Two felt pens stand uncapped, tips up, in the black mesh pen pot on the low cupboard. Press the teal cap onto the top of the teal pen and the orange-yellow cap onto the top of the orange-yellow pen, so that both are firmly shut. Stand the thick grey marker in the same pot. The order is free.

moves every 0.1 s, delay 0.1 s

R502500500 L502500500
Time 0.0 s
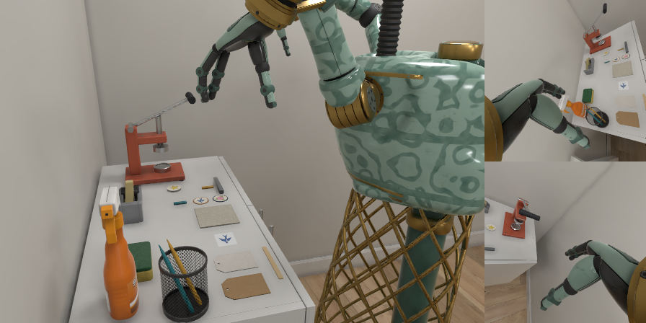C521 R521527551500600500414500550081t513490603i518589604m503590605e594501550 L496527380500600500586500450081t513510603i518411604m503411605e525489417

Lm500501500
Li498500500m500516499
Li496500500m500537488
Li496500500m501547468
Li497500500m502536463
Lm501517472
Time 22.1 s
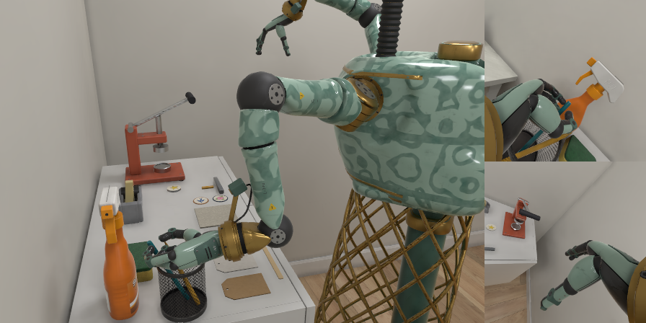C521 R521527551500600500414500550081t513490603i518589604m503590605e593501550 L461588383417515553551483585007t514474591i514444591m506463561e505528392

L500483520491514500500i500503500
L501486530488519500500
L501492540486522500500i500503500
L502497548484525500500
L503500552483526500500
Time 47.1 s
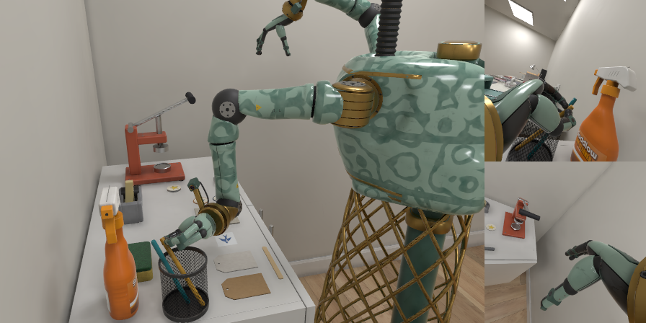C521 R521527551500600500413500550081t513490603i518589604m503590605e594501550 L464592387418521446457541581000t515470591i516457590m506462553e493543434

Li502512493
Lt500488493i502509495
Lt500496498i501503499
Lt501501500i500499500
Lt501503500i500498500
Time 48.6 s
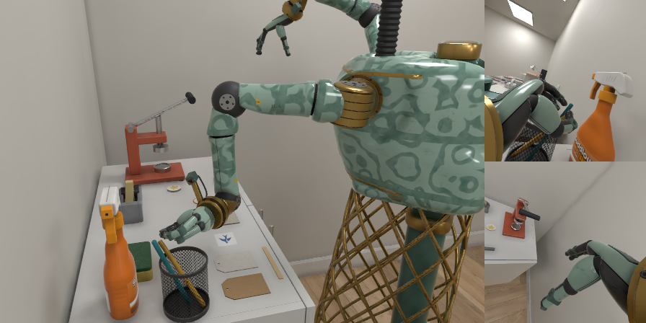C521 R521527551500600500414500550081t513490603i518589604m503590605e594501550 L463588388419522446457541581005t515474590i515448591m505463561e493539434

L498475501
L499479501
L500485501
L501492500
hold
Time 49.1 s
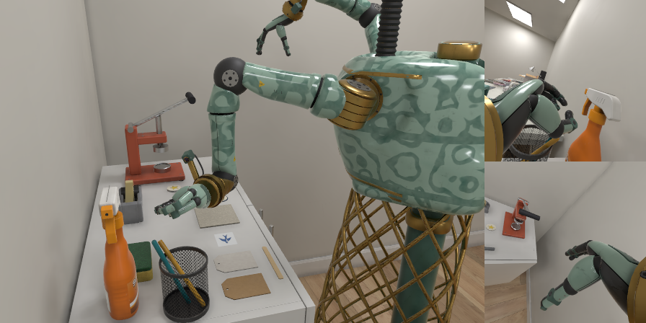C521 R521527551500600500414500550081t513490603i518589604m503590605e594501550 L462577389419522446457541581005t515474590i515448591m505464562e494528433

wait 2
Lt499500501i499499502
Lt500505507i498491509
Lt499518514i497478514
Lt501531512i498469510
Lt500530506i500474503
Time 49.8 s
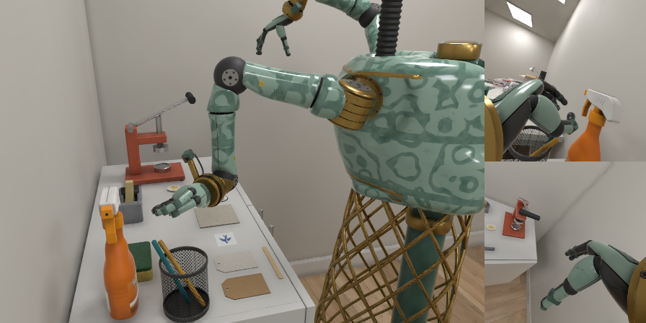C521 R521527551500600500413500550081t513490603i518589604m503590605e594501550 L462577388419521446457541581023t515484601i512433604m505464562e494527433

Lt498521500i501484498
hold
hold
hold
L503501506501503500500t500495501i500505501
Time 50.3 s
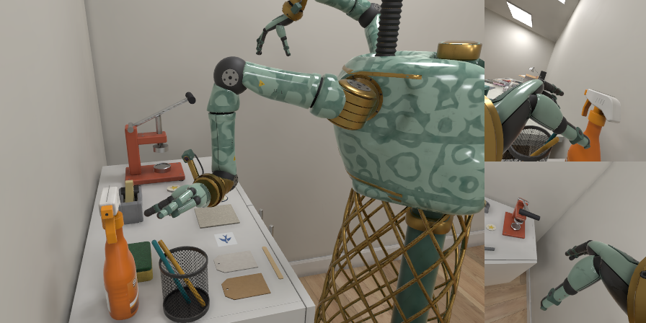C521 R521527551500600500413500550081t513490603i518589604m503590605e594501550 L462577388419521446457541581060t513510603i513411604m505464562e494527433

L505503515501507498500t500489501i500516502
L507506526502512497500t500485501i500517502
L509509536503516495500t500487500i500514500
L512511546504521494500t500489500i500511500
L513512552505524493500t500488500i500511500
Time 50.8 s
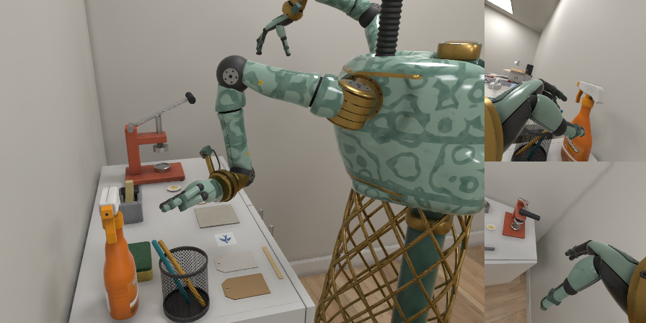C521 R521527551500600500414500550081t513490603i518589604m503590605e594501550 L465582406410530470482539590034t513494605i513431605m505464562e495528442

L513513554505525492500t500495500i500504500
L512514555504526492500t500489499i500510499m500500499
L512514555504526492500t500499500i500504500m500500501
L512514555504526491500t500497500
L511514555504526491500t500499500i500502500
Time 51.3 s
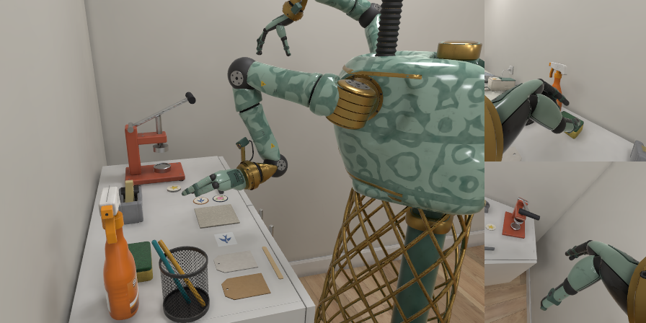C521 R521527551500600499414500550081t513490603i518589604m503590605e594501550 L471589435411543512527531591019t513484604i513441605m505464562e500530453

L510514554504526491500t501483496i502516495m500499498
L510514555504527491500t500497500i499500500m500499500
L510514555504527491500i499496501
L510514555504527491500
L509514555503527491500e503498502
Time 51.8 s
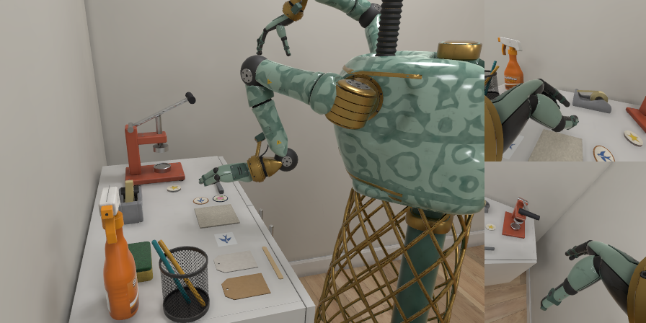C521 R521527551500600499414500550081t513490603i518589604m503590605e594501550 L477597467435554554571517568014t513479604i513442605m505463562e506530463

L508515552503526492500
L507515547503525492500e497503497
L506515537502521493500e493507493
L504514525502516495500
L502511513501510497500
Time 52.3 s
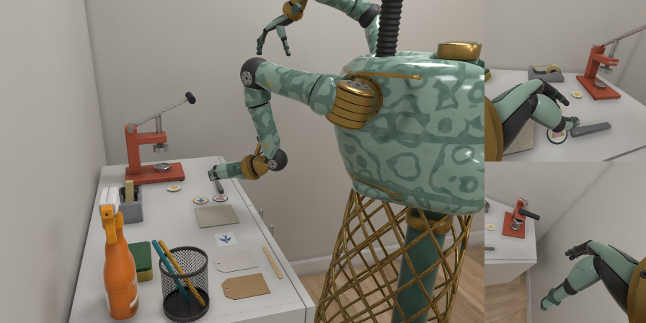C521 R521527551500600499414500550081t513490603i518589604m503590605e594501549 L482606494474558578595502530016t513481604i513441606m505463562e506532463

L501508504500505499500
L500504501501502500500
hold
L500500498
hold
hold
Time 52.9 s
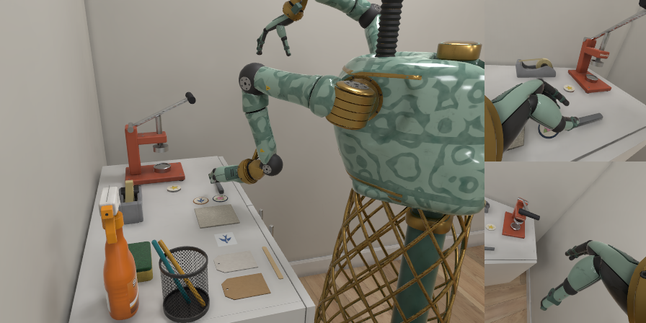C521 R521527551500600499414500550081t513490603i518589604m503590605e594501549 L482608496478557579597501526016t513481604i513441606m505463562e505534463

hold
L500500498
L499500498
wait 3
L502504499500500499500
L503509500500499499500
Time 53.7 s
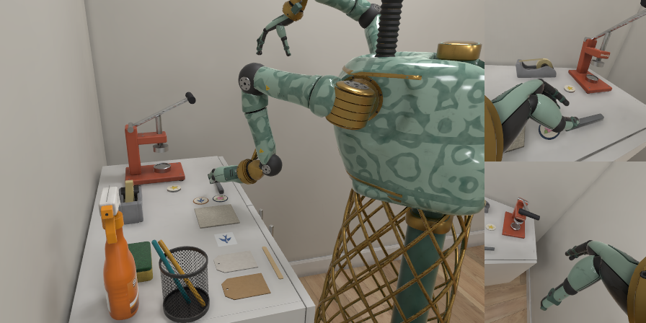C521 R521527551500600499413500550081t513490603i518589604m503590605e594501549 L482609495478557579597501526016t513481604i513441606m505463562e505534463

L503513501
L503516501500499500500
L503516500
L502513499
L501508498
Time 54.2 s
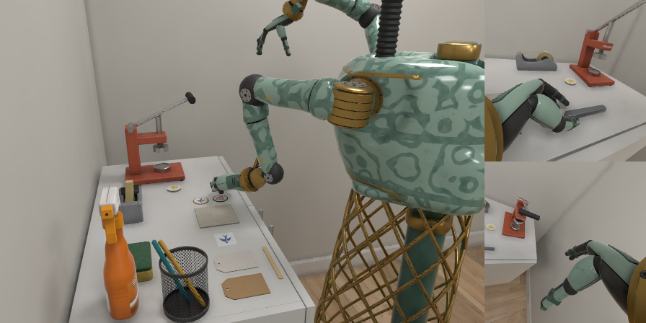C521 R521527551500600499414500550081t513490603i518589604m503590605e594501549 L483616496478558579596500527016t513481604i513441606m505463562e506542464

L501504498
hold
L500500499
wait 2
Lt500496500i500505500
Lt500495500i500506500
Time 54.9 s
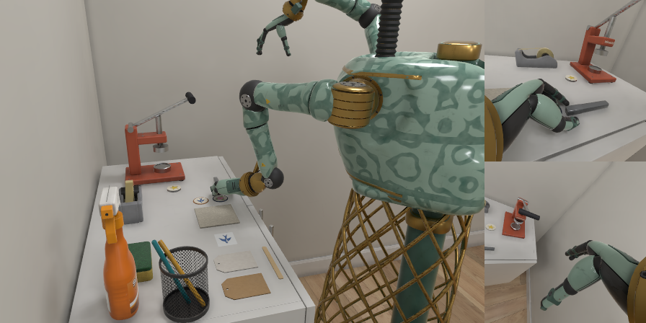C521 R521527551500600499413500550081t513490603i518589604m503590605e594501549 L483618496478558579596500527016t513481604i513441606m505463562e506543464

Lt500495500i500506500
Lt500496500i501506500
Lt500496500i501506500
Lt500496500i501507500
Lt500496500i500507500
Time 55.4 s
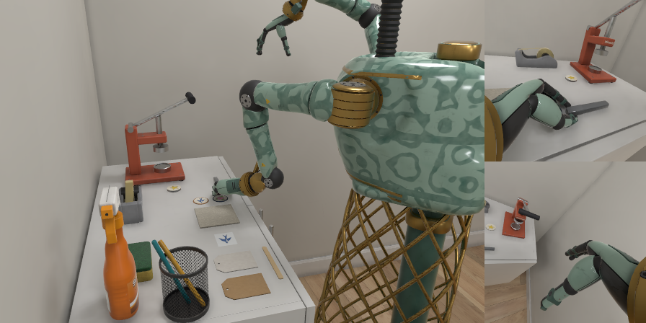C521 R521527551500600499413500550081t513490603i518589604m503590605e594501549 L483618496478558579596500527006t513475604i514449606m505463562e506543464

Lt500495498i500507497m500500499
Lt501489496i502512494m500500497
Lt501483494i503516492
Li503514494m500500497
L501497499i503515494m500500497
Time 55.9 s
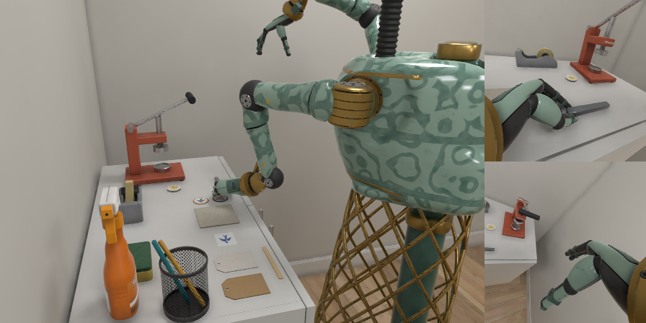C521 R521527551500600499414500550081t513490603i518589604m503590605e594501549 L483618496478558579596500527004t513474604i513452605m505463560e506543464

L501494499t502483494
L500491499m500500497
L500489498
L501490498
L501493499t504485495m500500498
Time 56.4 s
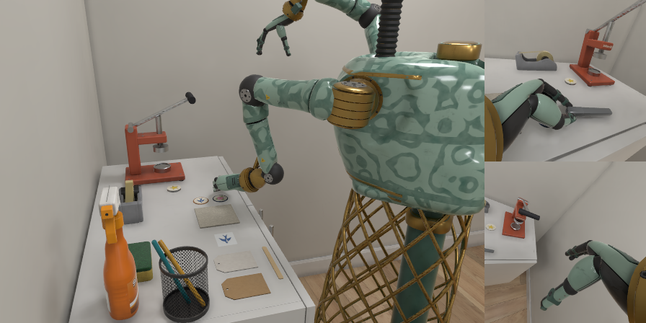C521 R521527551500600499413500550081t513490603i518589604m503590605e594501549 L483614496478558579596500527003t511472604i516452606m505463556e505540464

hold
L500499499
Lt505485495m500499498
hold
hold
